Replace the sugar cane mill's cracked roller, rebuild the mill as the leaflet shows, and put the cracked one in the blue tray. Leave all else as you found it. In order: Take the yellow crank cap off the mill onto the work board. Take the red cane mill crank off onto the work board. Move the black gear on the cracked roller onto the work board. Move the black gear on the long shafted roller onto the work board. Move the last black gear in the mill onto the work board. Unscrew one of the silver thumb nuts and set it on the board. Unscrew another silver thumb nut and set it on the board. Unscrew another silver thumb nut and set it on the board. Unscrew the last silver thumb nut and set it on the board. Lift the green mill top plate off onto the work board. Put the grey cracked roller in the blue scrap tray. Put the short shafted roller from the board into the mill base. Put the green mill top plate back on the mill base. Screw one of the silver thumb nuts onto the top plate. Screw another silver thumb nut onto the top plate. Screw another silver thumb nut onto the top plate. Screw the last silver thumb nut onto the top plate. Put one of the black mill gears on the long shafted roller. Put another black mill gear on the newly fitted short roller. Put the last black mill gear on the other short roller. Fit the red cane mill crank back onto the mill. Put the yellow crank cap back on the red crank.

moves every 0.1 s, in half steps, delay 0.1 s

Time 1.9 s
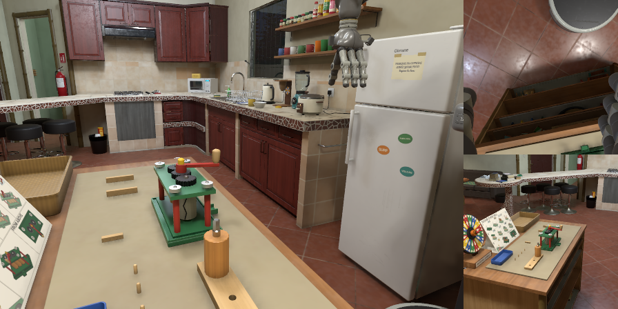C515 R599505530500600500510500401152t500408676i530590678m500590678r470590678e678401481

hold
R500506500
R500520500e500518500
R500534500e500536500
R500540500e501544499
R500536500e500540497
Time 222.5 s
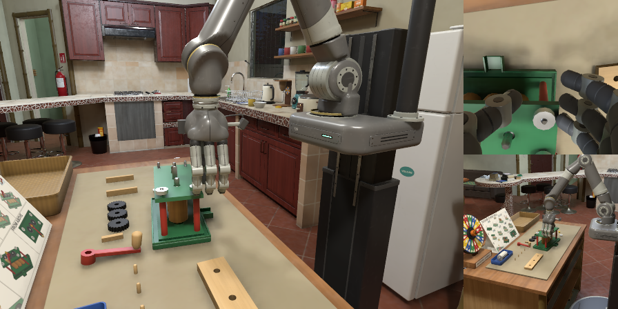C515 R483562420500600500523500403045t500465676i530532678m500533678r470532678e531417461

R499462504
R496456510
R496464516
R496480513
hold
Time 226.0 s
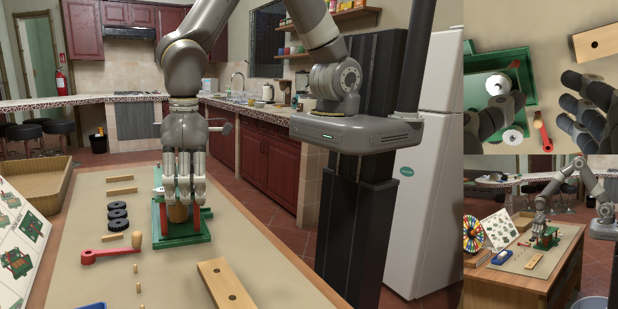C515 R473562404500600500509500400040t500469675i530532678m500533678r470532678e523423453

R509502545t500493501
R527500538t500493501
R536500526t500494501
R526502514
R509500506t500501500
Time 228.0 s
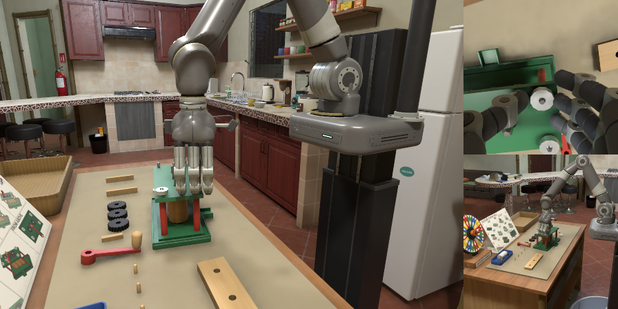C515 R476562417500600500509500400028t500473676i530523679m500524679r470522678e527420459

Rt500502500i500499499m500498499
Rt500502499i500498499m500496499r500497499
Rt500504498i500497499m500493498r500496499
R500500500500506500500t500507497i500496499m500492498r500496499
R500500500500538500500
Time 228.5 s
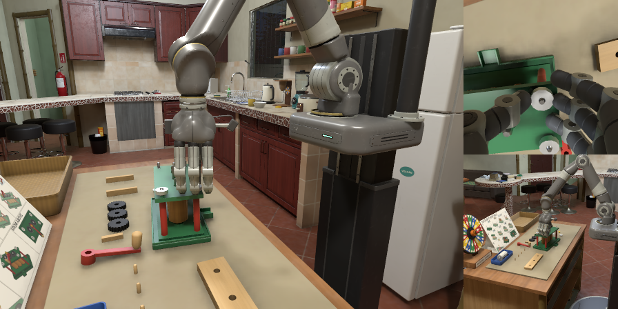C515 R476562417500600500508500400024t500476675i530519677m500524678r470517677e527420459

R500498500500572500500m500492498r500498499
R501498499500588500500r500498500
R501500499500592500500i500499500
R501500499500592500500
R501500499500590500500t500505499m500492498r500501500
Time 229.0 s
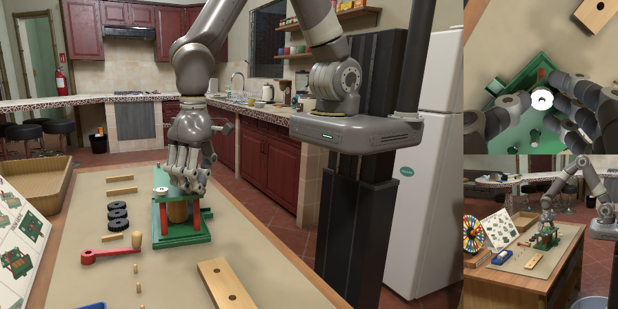C515 R476562417500600500441500419025t500477675i530517677m500525678r470514677e529419455

R503500497500590500500t500506498r500501500
R501500499501590501500r500500499
R500500500500590500500t500506498m500492498r500499500
R500502497500586500500t500505499m500494499
R500502497500554500500t500502499m500497499r500500501
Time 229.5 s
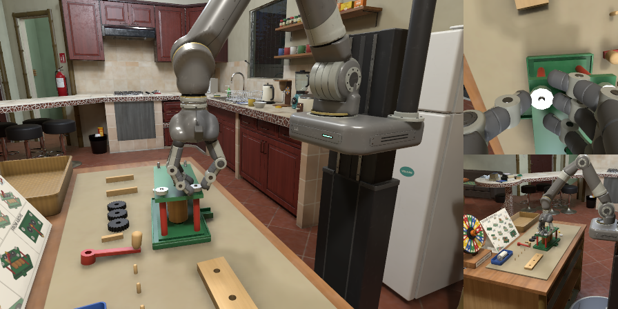C515 R477562418500600500400500491024t500477675i530516677m500524679r470514676e533419450

Rt500499500i500501500m500501500r500502500
Rt500498500i500503500m500502500r500503500
Rt500497500i500504500m500503500r500505500
Rt500496500i500505500m500504500r500505500
Rt500489500i500512501m500510499r500514501
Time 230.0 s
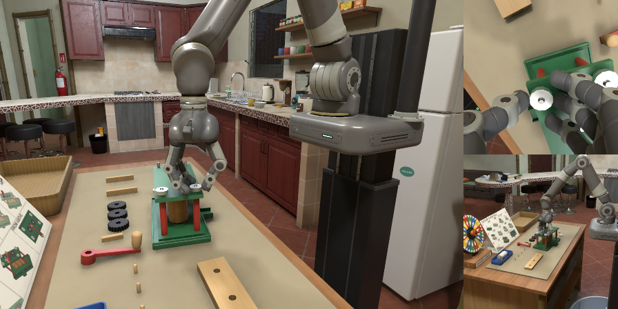C515 R476562417500600500400500507029t500474675i530519677m500526679r470518677e534419448

R500500500t500492500i500512501m500511499r500513501
hold
Rm500501500r500505500
Ri500502500m500497500
hold
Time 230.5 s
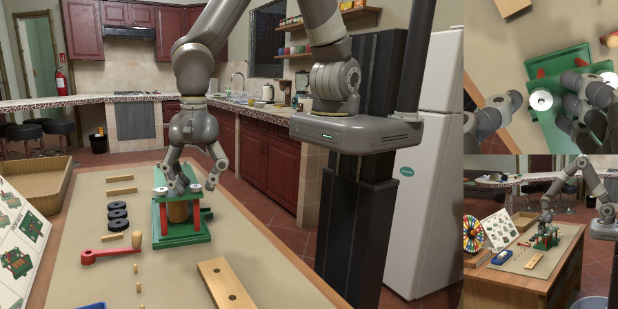C515 R476562417500600500400500506047t500466675i530531678m500536678r470531678e534419448

hold
R500478500500504500500m500501500
R500454503500508500500t500503500i500499500m500499500r500499500
R497434514500512500500t500502500i500498500m500498500r500498500
R491428530500516500500t500501500i500499500m500499500r500499500
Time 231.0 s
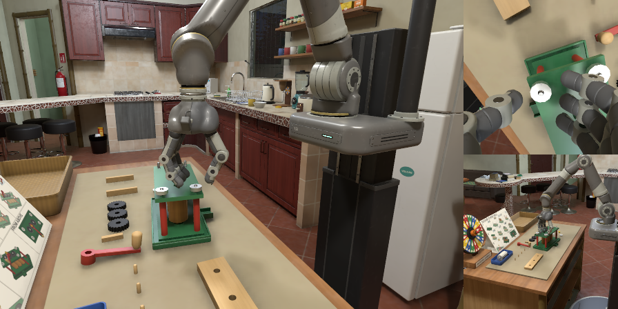C515 R476556417500600500401500511043t500466675i530532678m500533678r470532678e537417450

R480454561500516500500t500504499i500497500m500498500r500498500
R473486588501516499500t500500501i500501500m500501500r500501500
R468500602501518499500t500503500i500499500m500499500r500499500
R466500601500518500500t500500501m500498501
R469500601500516500500t500502500m500499500
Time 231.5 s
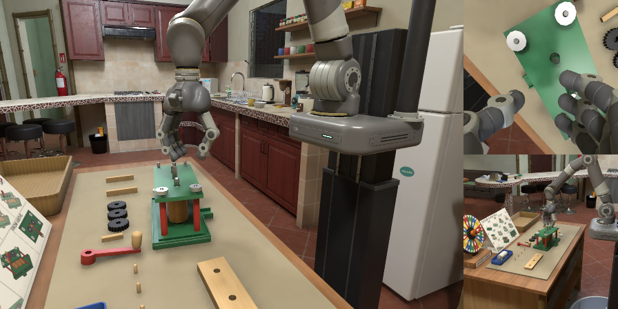C515 R470548438500600500404500527040t500469676i530530678m500532678r470530678e541413458

R472500601500516500500t500499500m500498500
R469500601501516499500
R469500601501516499500t500499500
R468500600501516501500
R469500601501516501500
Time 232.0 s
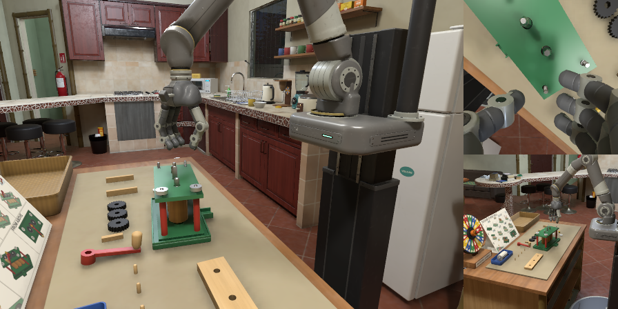C515 R461548466501600500409501541038t500468676i530530678m500530678r470530678e537414465

R469504601501516501500
R469512598501518501500
R472534590500520500500
R477558575500522500500
R484582548501520501500
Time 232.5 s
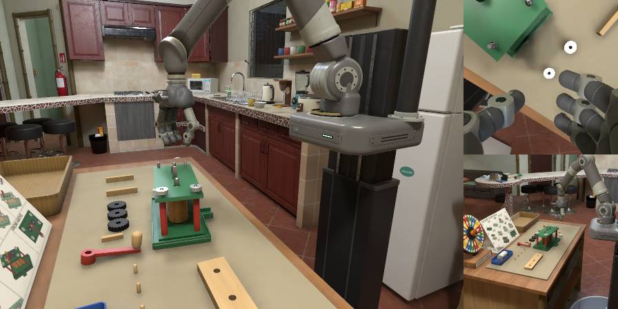C515 R453553492501600499417501556038t500468676i530530678m500530678r470530678e527418471

R492596523501518501500
R499598507501516501500
R499592501501516501500
R501574499501512501500
R500550497500508503500
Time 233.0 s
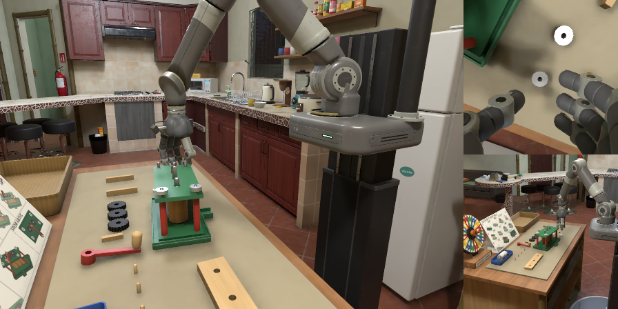C515 R452578497501600500428501569038t500468676i530530678m500530678r470530678e509430473

R501524499
hold
hold
hold
hold
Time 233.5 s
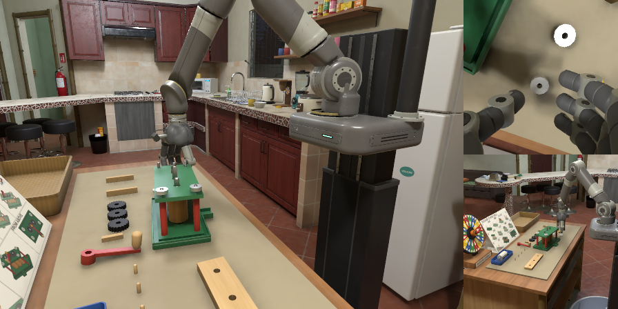C515 R452583497500600500429500571038t500468676i530530678m500530678r470530678e506434473

hold
R501516499
R503534497
R503542497
R501540499t500502500i500498500m500498500r500498500
R501532499i500499500m500499500r500499500
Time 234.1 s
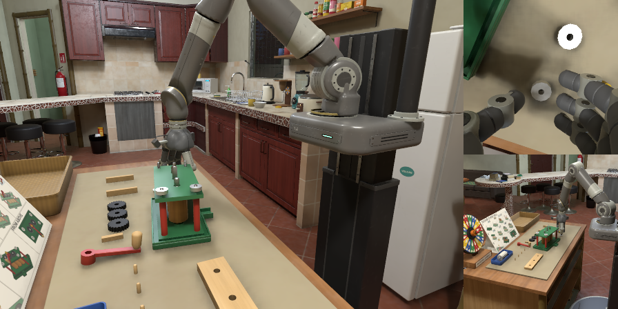C515 R452589496500600500429500571038t500468676i530530678m500530678r470530678e502437474

R501524499i500498500m500498500r500498500
R500512500t500502499i500499500m500499500r500500501
R501504501t500501500r500499500
Rt500502500
Rt500505499i500498500m500498500r500498500
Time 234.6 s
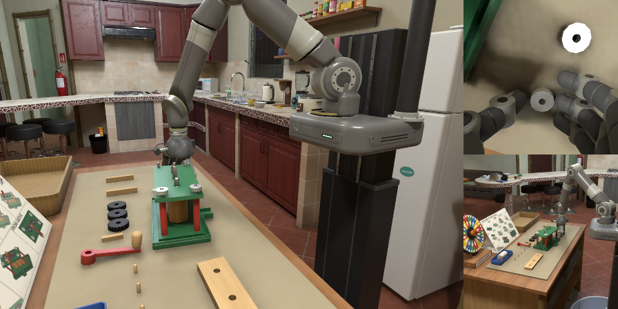C515 R452594496500600500429500571034t500471675i530528678m500528678r470528678e499440475

Rt500506499i500497500m500497500
Rt500506499r500498500
Rt500505499i500497499m500497499r500497499
Rt500504499m500496499
Ri500498499r500497499
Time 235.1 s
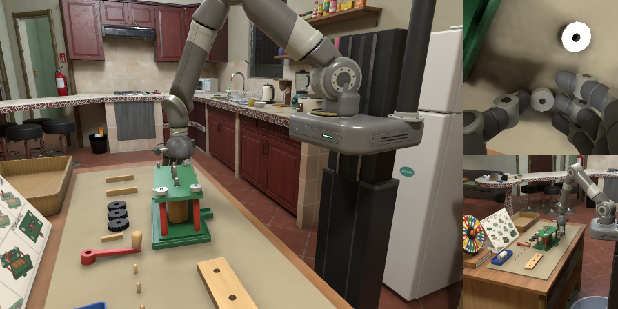C515 R452594496500600500429500571027t500476675i530525677m500527678r470525677e499440475

Ri500498500m500495499r500498500
hold
hold
Rt500504499
hold
Rr500499500
hold
hold
hold
Ri500499500
Rm500494499
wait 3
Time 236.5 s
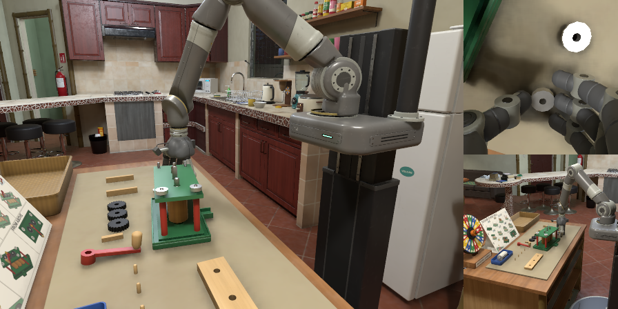C515 R452594496500600500429500571026t500477674i530522677m500526678r470522677e499440475

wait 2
R500480500
R500454500
R500426500
R500406500
R500398500
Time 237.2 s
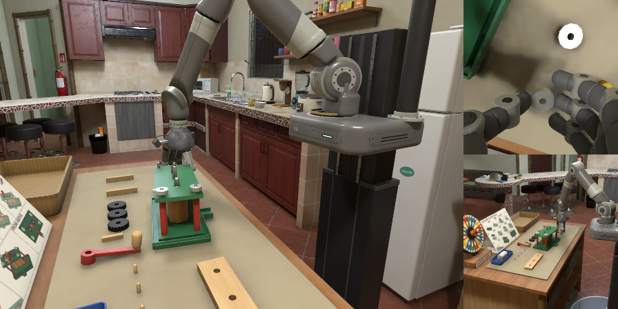C515 R452585496499600500429500571026t500477675i530521677m500526678r470522677e505435473

R501396496
R507400487
R512408473
R525436446
R537466422
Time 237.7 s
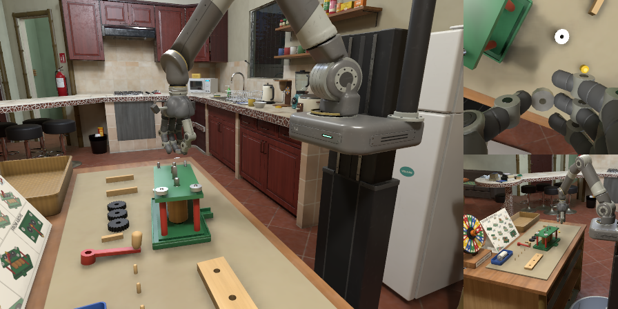C515 R454558493499600500429499571026t500477675i530521677m500526678r470522677e522421470

R544488412
R541498414
R531502436
R522502457
R510502479
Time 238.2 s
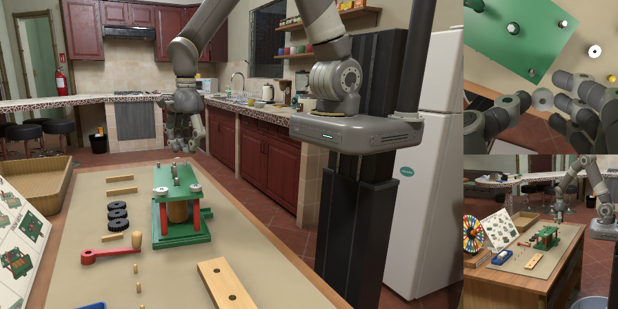C515 R464553472499600500429499571026t500477675i530521677m500526678r470522677e534415464

hold
hold
hold
R490506490
R480512481
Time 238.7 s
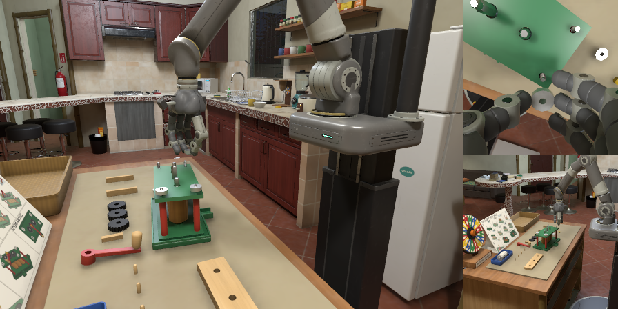C515 R465554470500600500429500571026t500477675i530521677m500526678r470522677e535415463

R483516483
R493516493
R500516500
R501516501
hold
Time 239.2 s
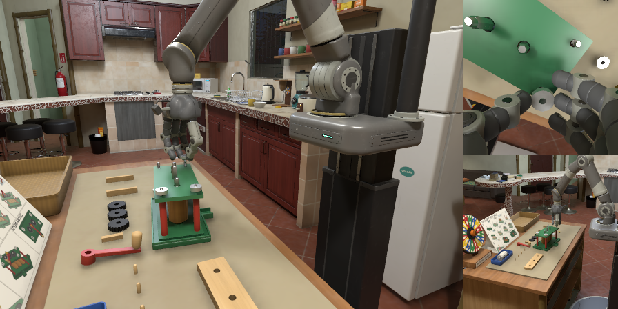C515 R462558467500600500429500571026t500477675i530521677m500526678r470522677e530417461

hold
hold
hold
R499510501t500504499m500493498r500499500
R500516500i500499500m500495499
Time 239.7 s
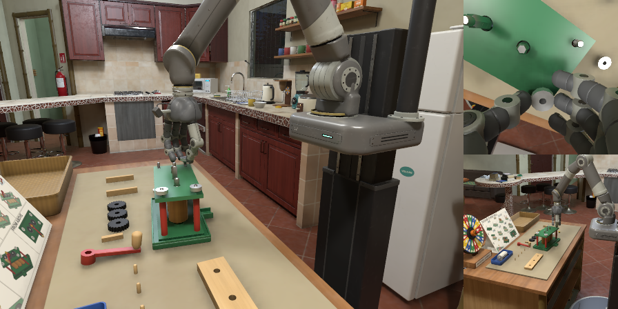C515 R462559467500600500429500571026t500477675i530521677m500526678r470522677e530418461

R500512500t500501500i500499500m500498500
Rt500499500i500501500m500501500r500501500
Rt500498500i500503500m500502500r500503500
Rt500497500i500505500m500504500r500505500
Rt500496500i500505500m500505500r500506500
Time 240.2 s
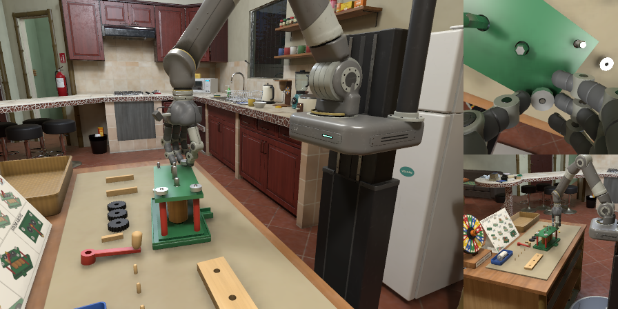C515 R462561467500600500429500571029t500475675i530522677m500527678r470522677e528419460

Rt500492501i500508501r500508501
Ri500507501
Rt500494501
Rr500502500
R497500500i500502500
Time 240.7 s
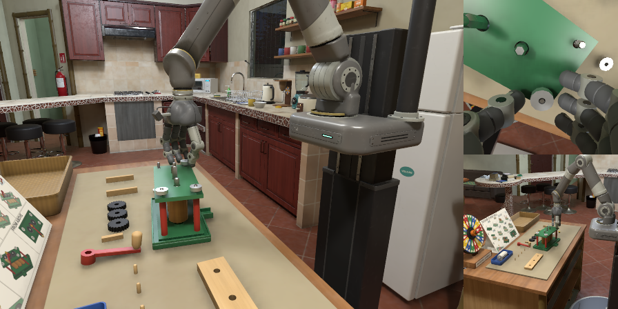C515 R462561467500600500429500571041t500467676i530531678m500532679r470531678e528419460

R476502502t500498500r500501500
R453502505
R449502509t500499500
R459500516
R471498530
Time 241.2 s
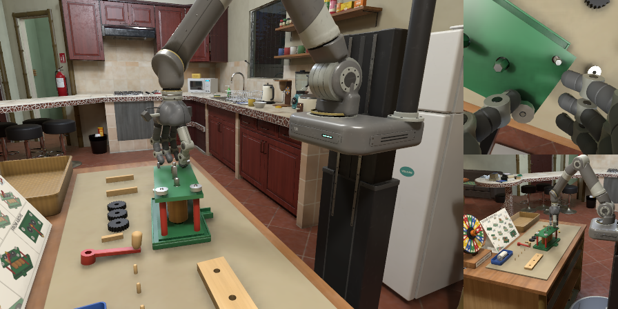C515 R453562468500600500429500571046t500463676i530533678m500532679r470532678e523422460

R481498540t500504499
R498500545
R516502544t500504499
R535500536
R541500521
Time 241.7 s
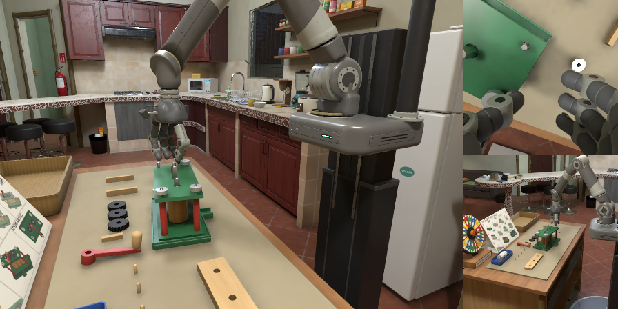C515 R451561478500600500430500571041t500468675i530533678m500532679r470532678e520423463

R542502502
R541500487t500497500
R532500473t500496501
R522500460t500494501
R502500455t500493502
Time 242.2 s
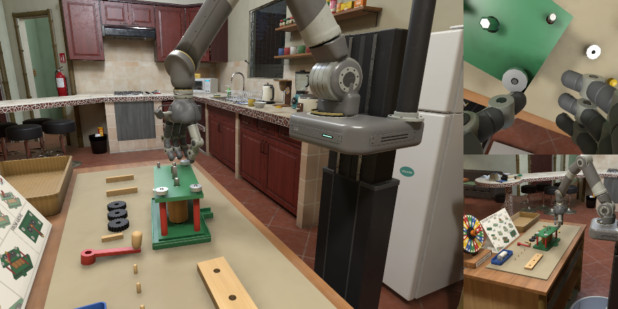C515 R461561476500600500429500571039t500470674i530533678m500532679r470532678e526419464

R485502455t500493502
R470502468
R461500479
R460500498t500501500
R463500512t500502500
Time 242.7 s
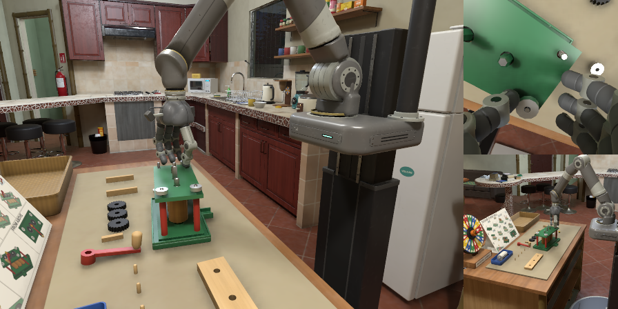C515 R455562468500600500429500570048t500461677i530533678m500532679r470532678e524421460

R471500527
R481500537t500504499
R498500545t500505499
R516500546t500506499
R536500540
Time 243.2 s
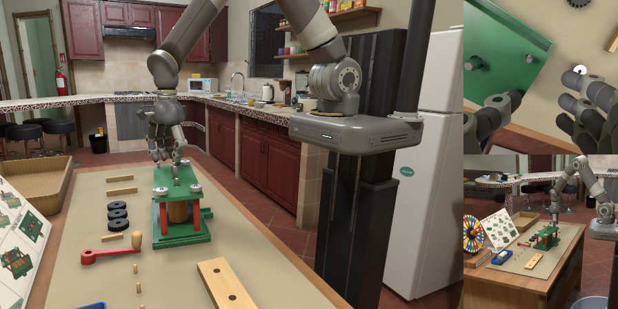C515 R449562475500600500430500571043t500466676i530533678m500532679r470532678e520423462

R543500522
R542502502
R541502487t500498500
R532500473t500496500
R522500460t500494501
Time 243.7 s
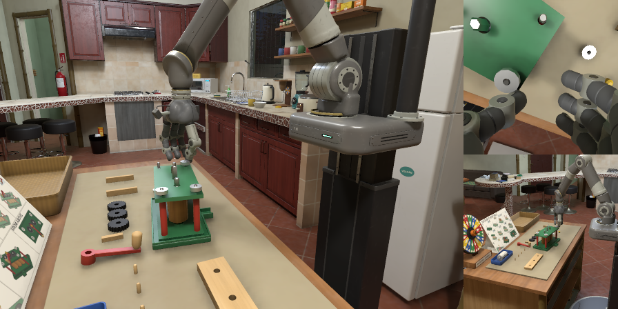C515 R460562478500600500429500571038t500471675i530533678m500532679r470532678e525420465

R503500453t500493501
R488500455t500493501
R487502473t500496501
hold
Rt500501500
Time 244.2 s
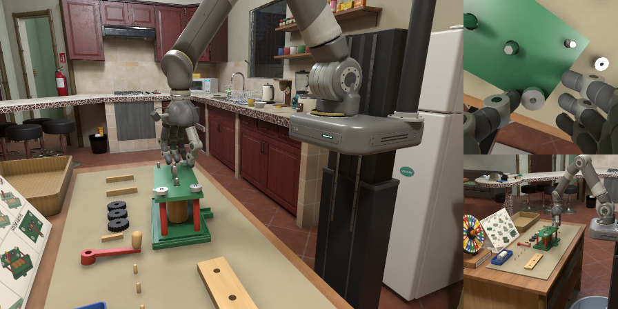C515 R460562469500600500429500570046t500463676i530533678m500532679r470532678e526420461

Rt500503499
R496500499
R481500490t500502500
R469500484
R459500494t500502500
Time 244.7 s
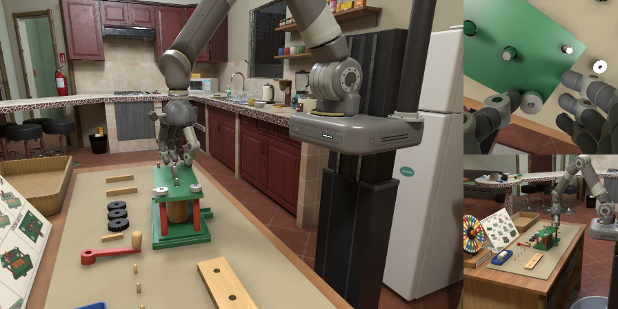C515 R458562468500600500429500571045t500464676i530533678m500532679r470532678e525420460

R455500512
R467500532
R479500541
R501500542
R520500539
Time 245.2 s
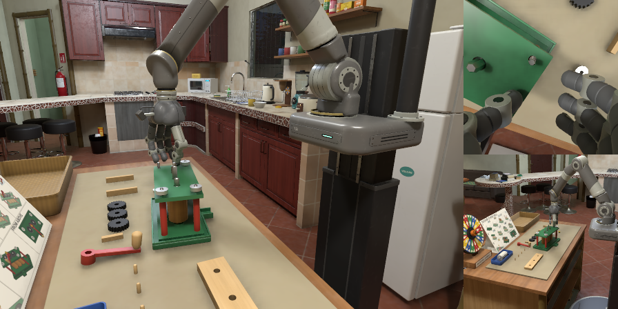C515 R449562474500600500429500571043t500465676i530533678m500532679r470532678e519424461

R533500529
R541500518
R542500502t500496501
R541502487
R533502471t500494501
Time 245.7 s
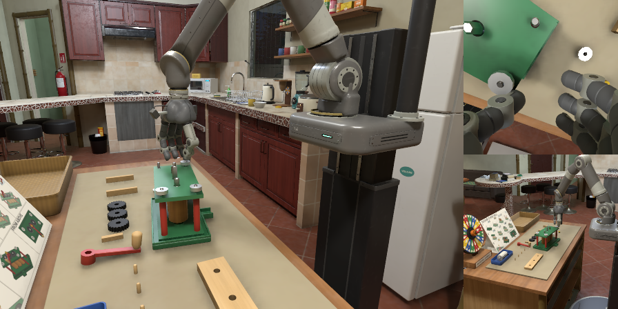C515 R458562479500600500429500571040t500469675i530533678m500532679r470532678e523421465

R522502460
R503500453t500493501
R485500455t500495501
R471500467
R464500479
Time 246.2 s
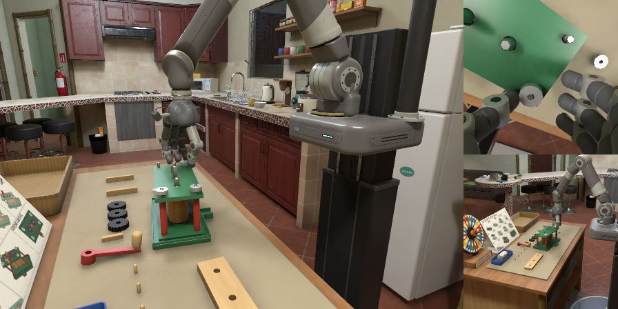C515 R460562469500600500429500570047t500461676i530533678m500532679r470532678e526420461

R462500496t500502500
R461500512t500503500
R471502527t500504500
R481500537t500505499
R499500544t500506499
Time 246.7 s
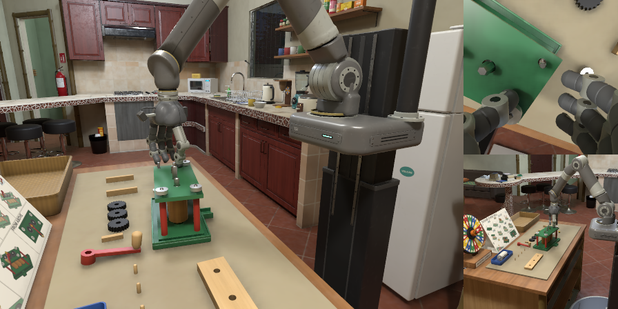C515 R450562471500600500429500571048t500461677i530533678m500532679r470532678e520423460

R518500545t500506499
R536500538t500503500
R541500521
R542502502
R539500488t500498500
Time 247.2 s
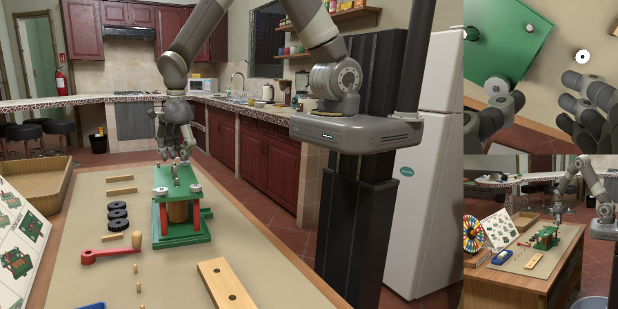C515 R456562479500600500430500571039t500469675i530533678m500532679r470532678e522422465

R532500473t500496501
R522502460t500494501
R502502455t500492501
R488500455t500492501
R485500472
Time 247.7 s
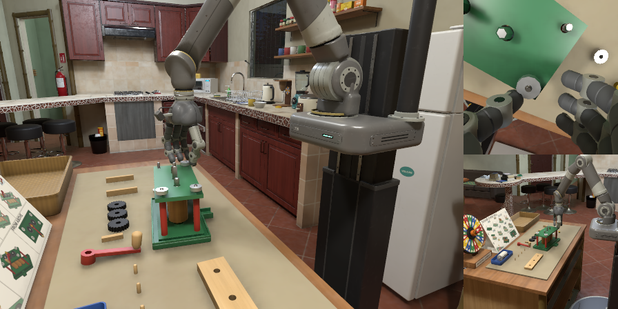C515 R461562472500600500429500570044t500464676i530533678m500532679r470532678e526419463

hold
Rt500501500
Rt500502500
R501500499
R506500494t500503499
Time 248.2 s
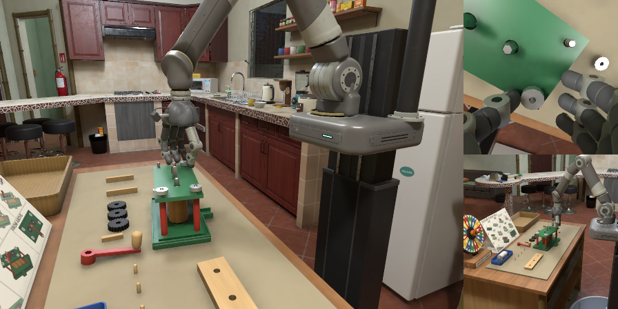C515 R460562469500600500429500571046t500463676i530533678m500532679r470532678e526420461

R510500490t500501499i500497500m500497499r500498500
R510500490t500503499i500499500r500499500
R507500493t500505499i500498500m500496499r500498500
Rt500500501i500501500m500500501r500501500
Rt500503500i500498500m500499500r500498500
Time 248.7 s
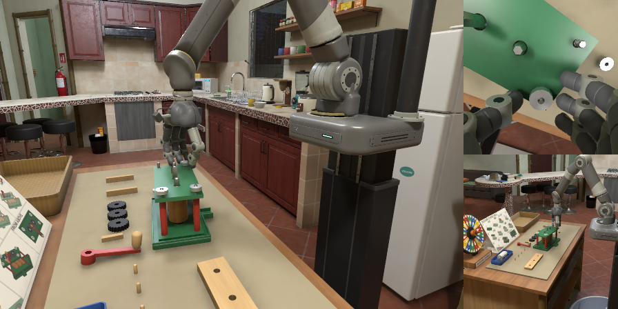C515 R462562467500600500429500571039t500467675i530531678m500529678r470531678e527419460

Rt500501501i500497500m500498500r500497500
Rt500510500i500489500m500489499r500489500
Rt500508500i500493500m500494500r500493500
Rt500503499i500499500m500499500r500499500
Rt500504498i500500499m500498499r500500499
hold
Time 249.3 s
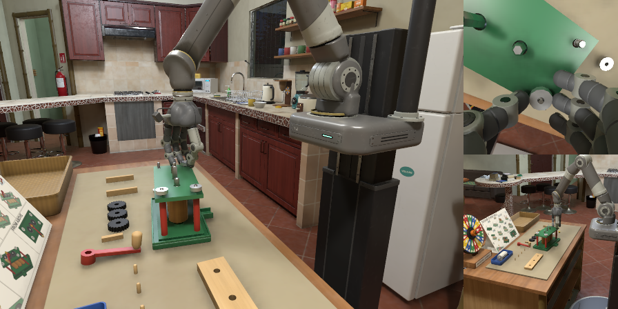C515 R462562467500600500429500571028t500473675i530524678m500525678r470524678e527419460

R500500500500506500500t500504499i500498499m500496499r500498499
R500500500500544500500i500499500r500499500
R499500499500586500500
R499500499500604500500t500503499i500499500r500499500
R499500499500606500500t500504499
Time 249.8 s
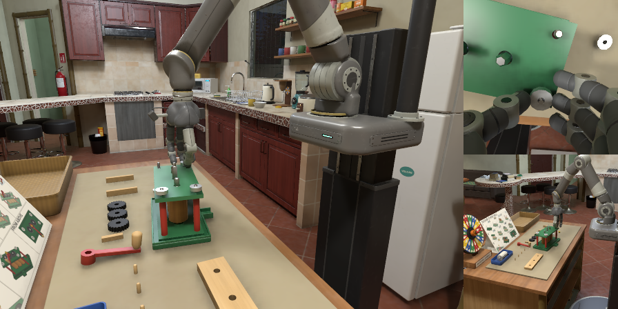C515 R462562467500600500466500594025t500476674i530523677m500524678r470523677e527420457

R500500500500606500500i500498500m500496499r500498500
R500500500500606500500t500504499
R500500500500606500500t500505499i500498500m500495499r500498500
R499500501500606500500m500494499
R499500501500604500500
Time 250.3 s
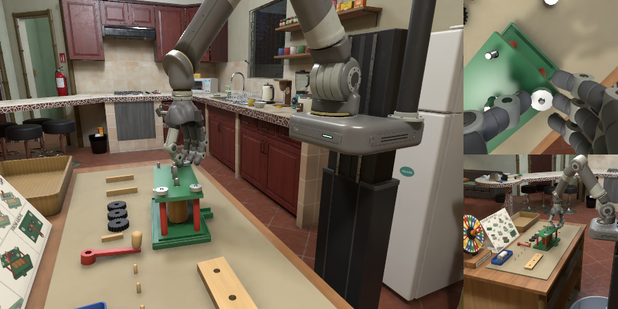C515 R462562467500600500561500579024t500477674i530521677m500524678r470521677e528422447

R500500500501604499500t500505499i500499500r500499500
R501500501501606499500m500493498
R500500503500600500500t500504499i500499500m500495499r500499500
R500502500500560500500t500501500m500498500
R500502500500520500500t500499500i500501500m500501500r500501500
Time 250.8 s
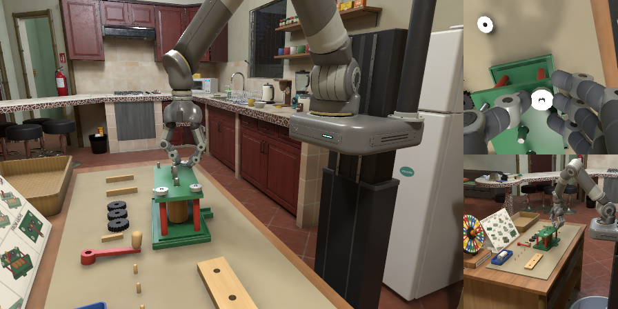C515 R461562467500600500600500497024t500477675i530520677m500524679r470520677e528429433

Rt500498500i500503500m500502500r500503500
Rt500496500i500505500m500502499r500505500
Rt500496499i500506500m500503499r500506500
Rt500491501i500509501m500506500r500509501
Rr500508501
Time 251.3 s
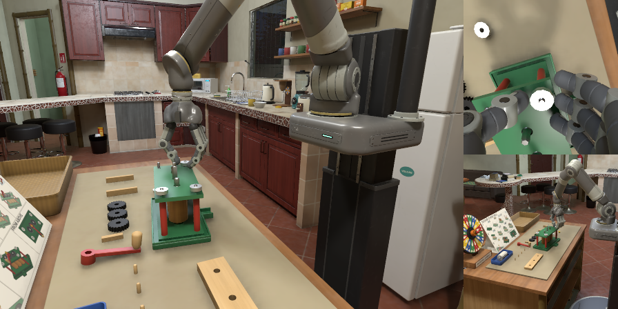C515 R462562467500600500600500493032t500473675i530525677m500528678r470525677e528430432

Ri500506501m500504500r500506501
hold
Rr500502500
Rt500499500
Rr500501500
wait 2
R500480500500484500500t500502500i500499500m500499500
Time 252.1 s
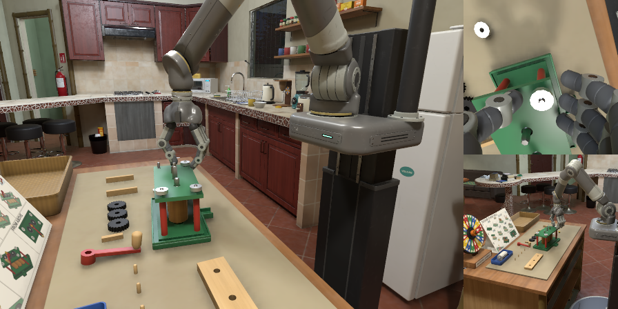C515 R462562467500600500600500493044t500466676i530532678m500533678r470532678e528430432

R497462503500462500500t500505499i500498500m500498500r500498500
R483458514500440500500t500501500i500499500m500499500r500499500
R462464527500422500500t500504499i500498500m500497500r500497500
R438478543500412500500t500501500i500499500m500499500r500500501
R425494555500408500500t500504500i500498500m500498500r500498500
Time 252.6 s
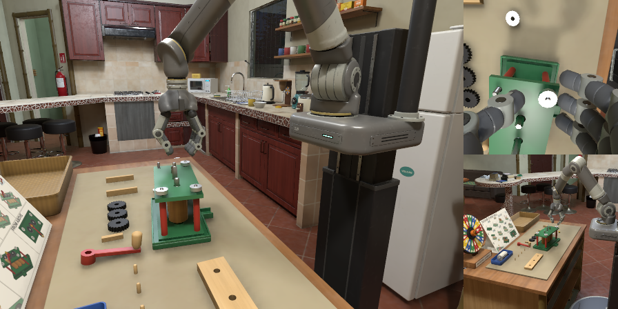C515 R456553471500600500590500544039t500469675i530530678m500531678r470531678e529424440

R422506558500404500500t500499501i500499500r500499500
R426512554500402500500
R438526543499402501500
R452544535499402501500t500499500
R466562526500402503500
